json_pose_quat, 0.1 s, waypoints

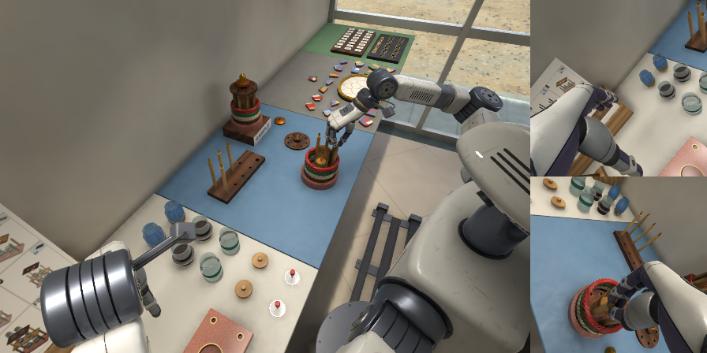R 480 -213 181, 0 0 -100, 56 83 0, 1, tips 15 37 124, 24 54 126, 6 52 125, -10 41 66, -21 39 59. L 411 471 329, 0 0 -100, -100 0 0, 96, tips 15 12 123, 21 -106 124, 4 -106 125, -13 -107 122, -28 -104 102. Base. Camera 122 426 792, 51 -44 -74, -68 -73 -3
{"right": {"position": [0.480, -0.213, 0.181], "rotation": [0.000, -0.294, -0.956, -0.002], "gripper": 0.001, "thumb": [0.015, 0.037, 0.124], "index": [0.024, 0.054, 0.126], "middle": [0.006, 0.052, 0.125], "ring": [-0.010, 0.041, 0.066], "little": [-0.021, 0.039, 0.059]}, "left": {"position": [0.411, 0.471, 0.329], "rotation": [0.000, -0.707, 0.707, 0.000], "gripper": 0.096, "thumb": [0.015, 0.012, 0.123], "index": [0.021, -0.106, 0.124], "middle": [0.004, -0.106, 0.125], "ring": [-0.013, -0.107, 0.122], "little": [-0.028, -0.104, 0.102]}, "base": [0.000, 0.000, 0.000]}

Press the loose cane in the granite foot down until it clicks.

{"right": {"position": [0.480, -0.212, 0.180], "rotation": [-0.001, -0.294, -0.956, 0.003], "gripper": 0.000, "thumb": [0.016, 0.044, 0.123], "index": [0.023, 0.051, 0.124], "middle": [0.006, 0.051, 0.124], "ring": [-0.010, 0.041, 0.063], "little": [-0.021, 0.039, 0.057]}, "base": [0.000, -0.001, -0.001]}
